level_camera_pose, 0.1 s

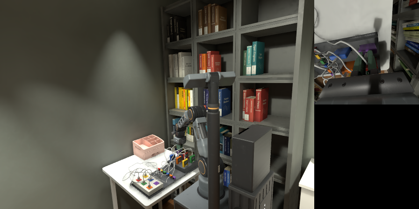R 147 635 1389, -7 99 8, 75 0 66, 10. Base. Camera 762, -1 18 98, 100 6 0
R537659597493599508575500566010 B500500500

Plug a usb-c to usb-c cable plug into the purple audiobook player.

R538659597493599508575500566001
